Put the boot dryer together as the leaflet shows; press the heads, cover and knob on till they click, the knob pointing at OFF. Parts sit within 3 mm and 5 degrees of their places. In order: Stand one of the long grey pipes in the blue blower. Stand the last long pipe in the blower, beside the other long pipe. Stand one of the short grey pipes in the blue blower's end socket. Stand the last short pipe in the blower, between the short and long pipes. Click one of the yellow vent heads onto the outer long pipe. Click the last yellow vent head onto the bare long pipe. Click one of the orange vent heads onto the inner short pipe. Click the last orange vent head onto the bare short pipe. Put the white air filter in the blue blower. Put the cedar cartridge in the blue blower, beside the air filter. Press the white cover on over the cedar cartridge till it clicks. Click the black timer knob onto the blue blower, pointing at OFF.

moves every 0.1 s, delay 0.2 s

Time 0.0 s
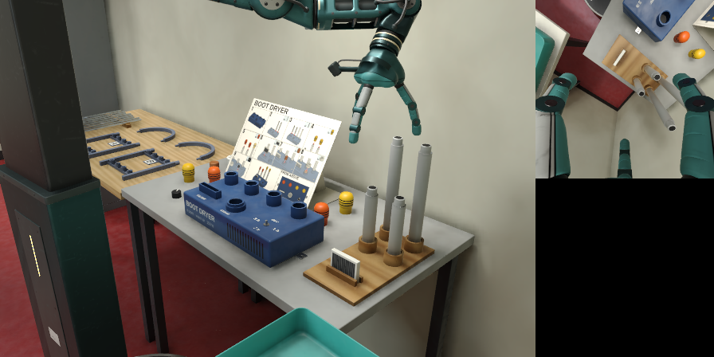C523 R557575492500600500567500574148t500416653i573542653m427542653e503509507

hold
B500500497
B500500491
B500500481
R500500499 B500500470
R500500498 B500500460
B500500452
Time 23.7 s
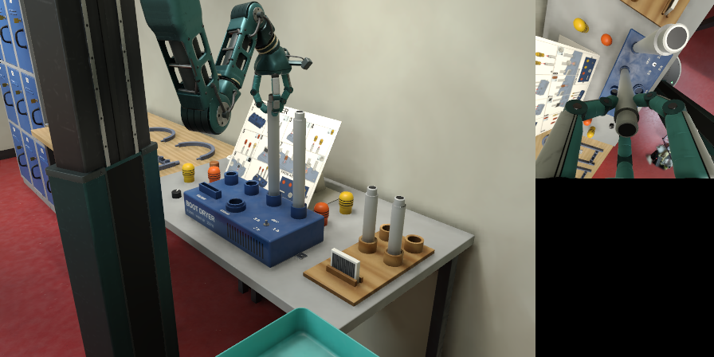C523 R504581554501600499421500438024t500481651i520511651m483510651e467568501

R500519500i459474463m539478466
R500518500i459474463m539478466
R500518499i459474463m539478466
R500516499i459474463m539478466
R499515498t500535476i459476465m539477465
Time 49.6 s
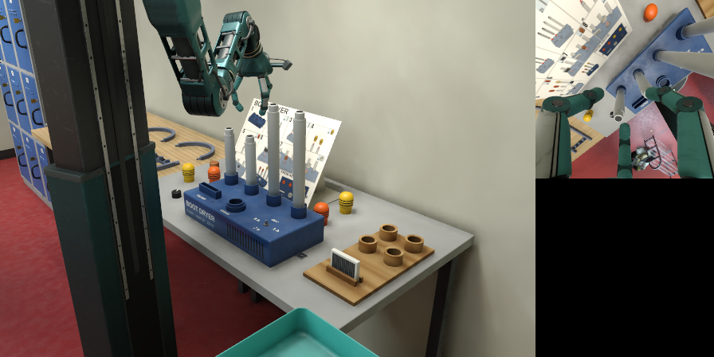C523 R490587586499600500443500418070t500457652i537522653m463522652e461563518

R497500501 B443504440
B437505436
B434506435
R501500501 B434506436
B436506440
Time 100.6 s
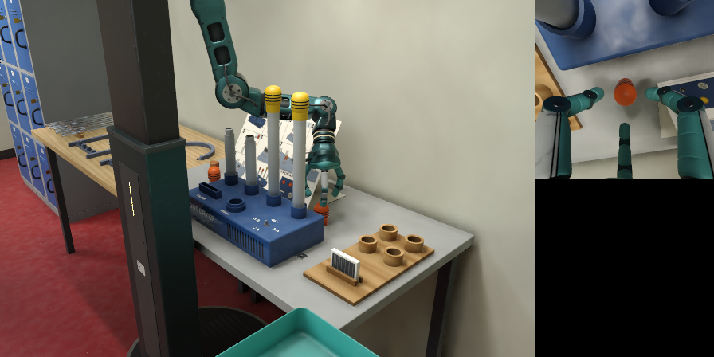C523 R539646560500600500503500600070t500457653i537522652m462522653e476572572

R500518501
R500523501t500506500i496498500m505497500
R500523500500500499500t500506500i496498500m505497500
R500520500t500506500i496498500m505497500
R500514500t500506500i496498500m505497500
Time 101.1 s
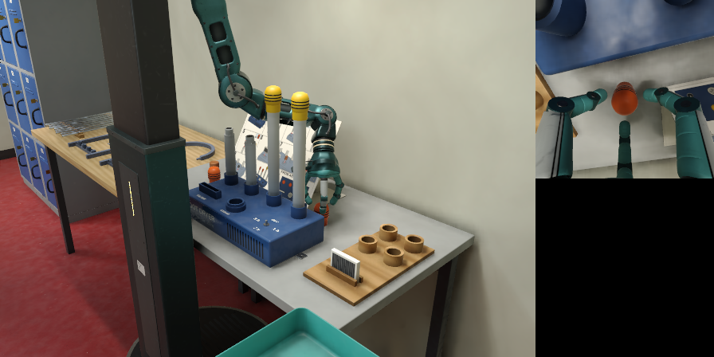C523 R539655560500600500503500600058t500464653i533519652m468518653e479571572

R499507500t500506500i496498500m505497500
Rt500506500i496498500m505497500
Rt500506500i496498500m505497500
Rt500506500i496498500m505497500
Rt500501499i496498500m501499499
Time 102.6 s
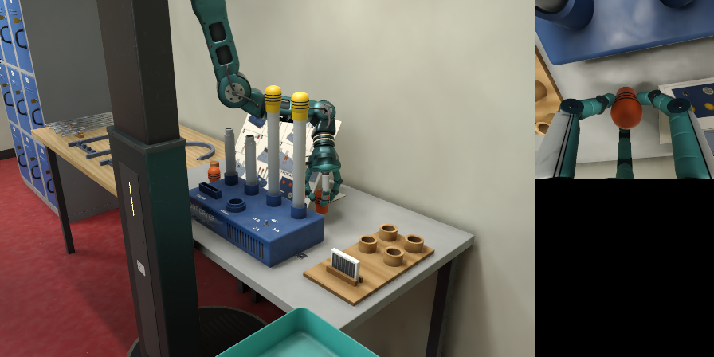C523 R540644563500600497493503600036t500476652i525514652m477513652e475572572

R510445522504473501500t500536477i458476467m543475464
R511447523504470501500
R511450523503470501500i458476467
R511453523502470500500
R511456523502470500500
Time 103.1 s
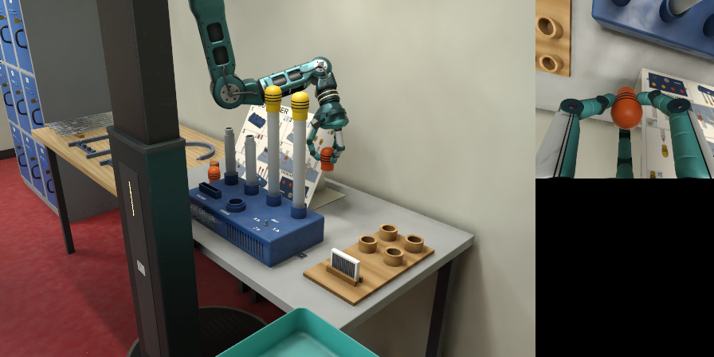C523 R544618573499600501452498587036t500476652i525514651m477513652e473572573

R511458523501470500500
R510461523500471500500
R509463522500471500500t500533480i460477470m541476468
R508467520500474499500t500528485i465480478m536480476
R506473517499478498500t500526487i468482481m533481479
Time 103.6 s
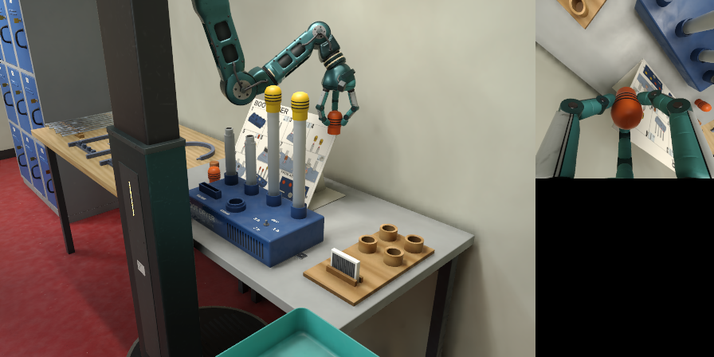C523 R551593587498600502410497544036t500476652i525514651m477513652e482570577

R505480512499483499500
R504485509499488499500
R502492504500494499500
hold
hold
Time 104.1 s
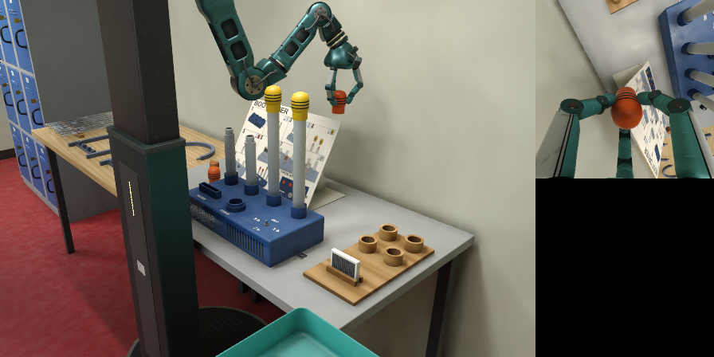C523 R553583593500600500402500518036t500476652i525514652m477513652e488568580

hold
B498500503
B493500510
R499500500 B485500522
R498499500 B476499535
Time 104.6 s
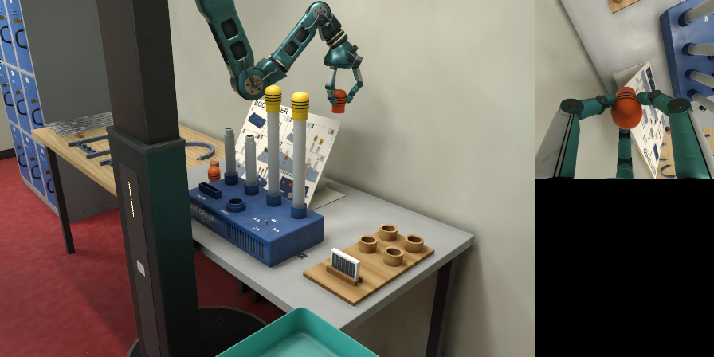C523 R552584593500600500401500517036t500476652i525514652m477513652e486568579

R496498499500499500500 B468499547
R496498499 B461498556
B456497564
B451497571
B448496574
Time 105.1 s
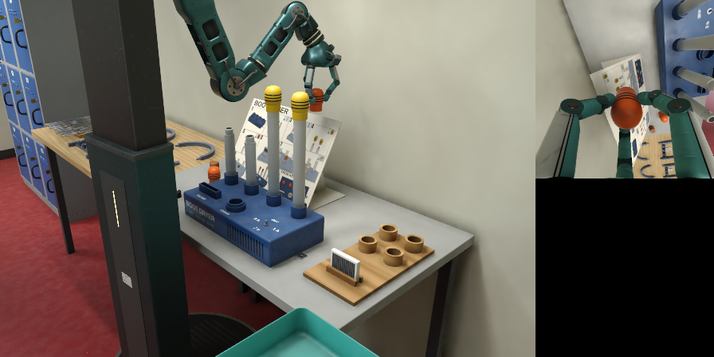C523 R531584600500600500400500498036t500476652i525514652m477513652e469568574

B446496578
B445496579
B445496577
B447496576
R501500500 B450496572
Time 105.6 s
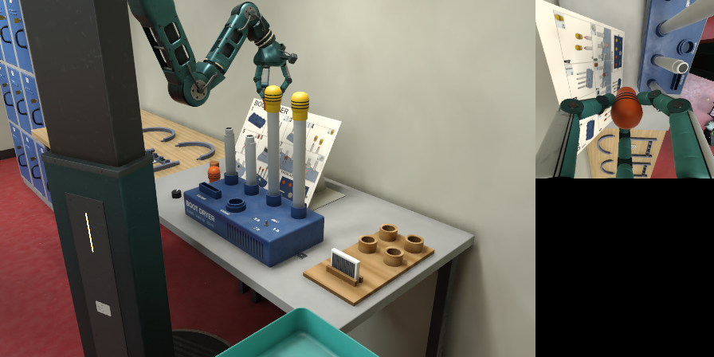C523 R495583601500600500405500470036t500476652i525514652m477513652e443568559

B454496565
B459497557
B465498547
B472498537
R502501501 B480499528
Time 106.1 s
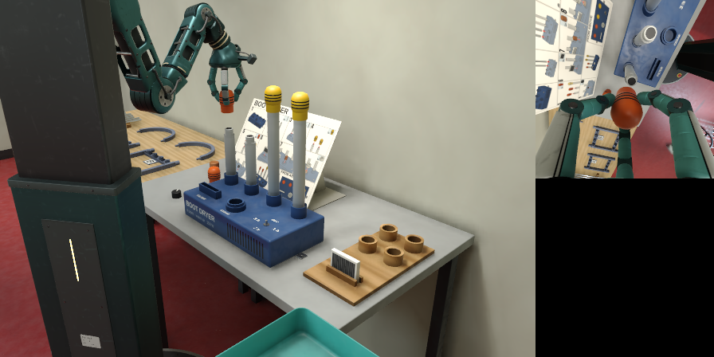C523 R468583596500600500414500449036t500476652i525514652m477513652e429568545

B488499516
R502501502
hold
hold
hold
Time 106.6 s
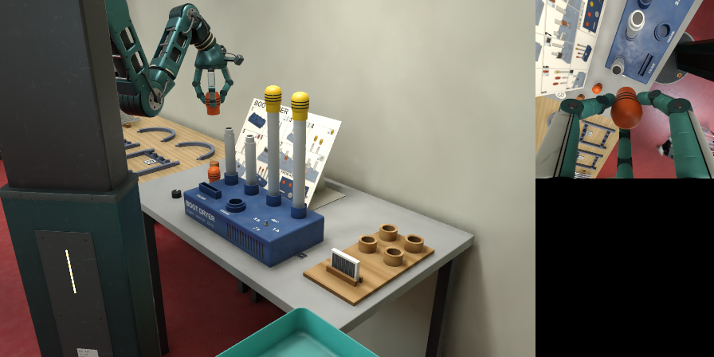C523 R461583592500600500417500444036t500476652i525514652m477513652e423568537

hold
hold
hold
hold
hold
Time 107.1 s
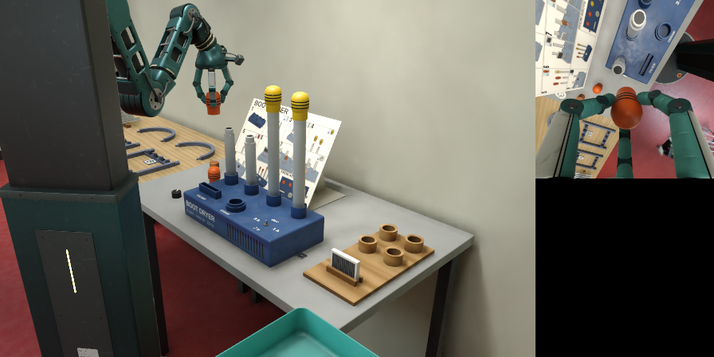C523 R461583592500600500417500443036t500476652i525514652m477513652e423568537

R506502497500506500500
R512503492500512500500
R519504487499518501500
R524506484499523501500
R527507482499527500500
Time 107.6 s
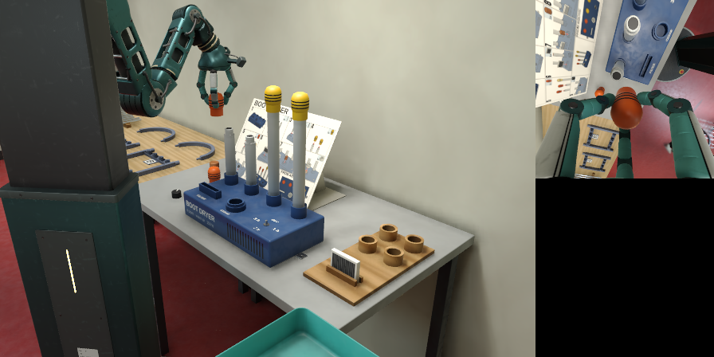C523 R464584590500600500412500453036t500476652i525514652m477513652e424568537

R529507480499529500500
R530507479500530499500t500528485i465481478m535480476
R529507479500529498500t500526487i467482480m533481479
R526506480500526498500i467482480
R523505483500523499500t500528485i466481478m535480476
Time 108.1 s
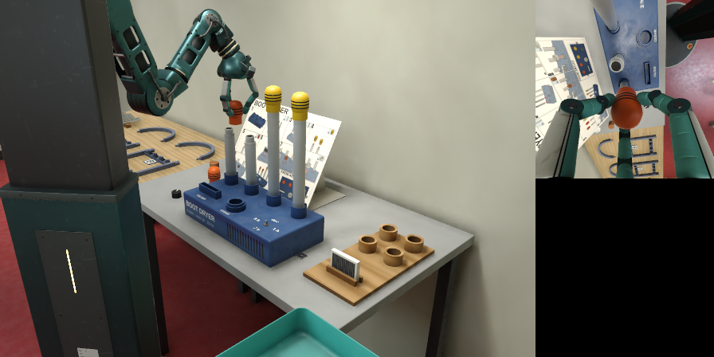C523 R479588580499600500400499504036t500476652i525514652m477513652e428567537

R516505488500518499500t500526487i467482480m533481479
R508504494500512499500i467482480
R503502498500506500500i467482480
hold
R500500500
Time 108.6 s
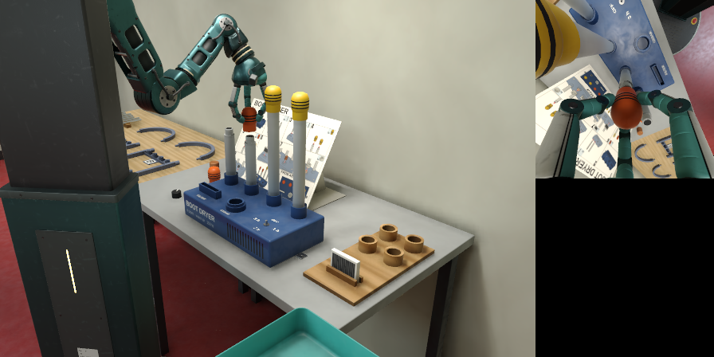C523 R488591573500600500407500537036t500476652i525514652m477513652e433566537

hold
hold
R499503499
R499506498
R499508498
R500509499
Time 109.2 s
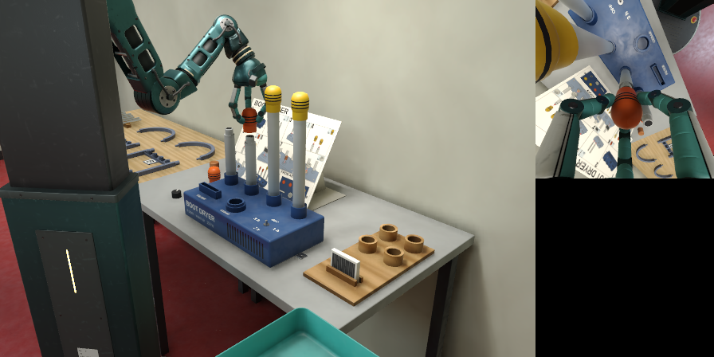C523 R488592573500600500407500537036t500476652i525514652m477513652e432566536

R500510500
R500510500
R500510500
R500511500
R499515500t500529484i464480476m536479475
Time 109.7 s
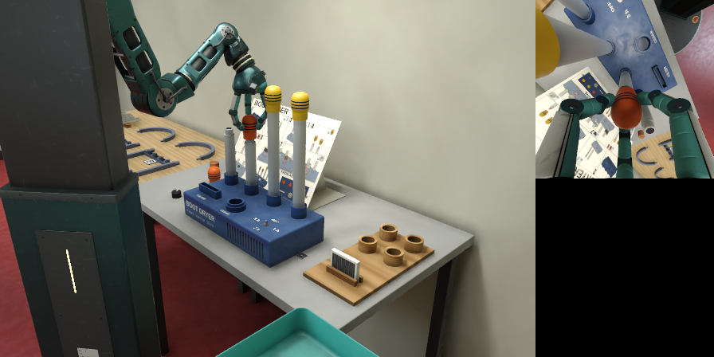C523 R488597573500600500407500537036t500476652i525514651m477513652e431567535

R500517500t500533481i460478471m540477470
R499519500t500536477i458476468m543475465
R499522500
R499519500
R499518500
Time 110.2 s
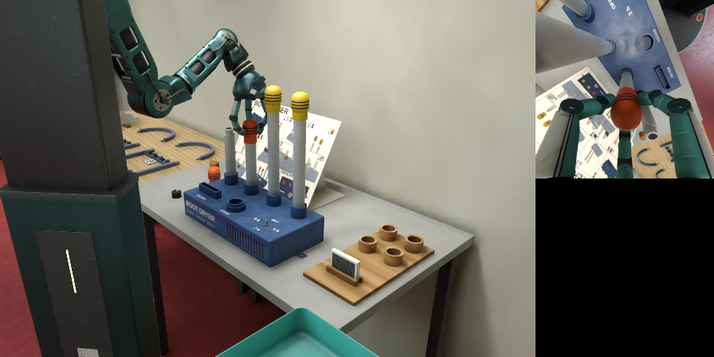C523 R488600573502600501407501537035t500476651i525514650m477513651e430567534

R499513500
R499509500
R499505500
R499502500499500501500
hold
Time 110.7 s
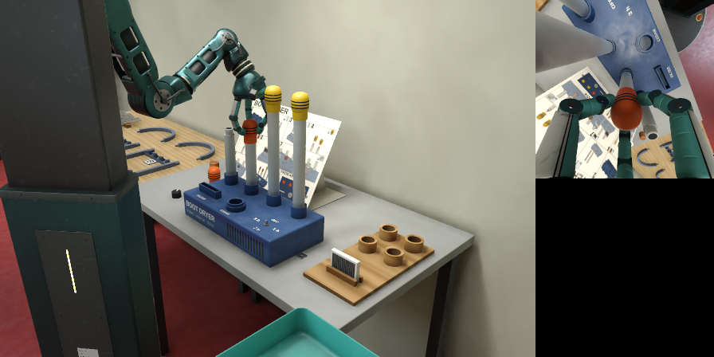C523 R488600573501600501407500537036t500476651i525514650m477513651e430568534

hold
R499502500t500528485i466481479m535480477
R499501500t500510496i487493495m513492494
R499501500t500499500i500500501m500500501
Rt500499500i501500500m499500500
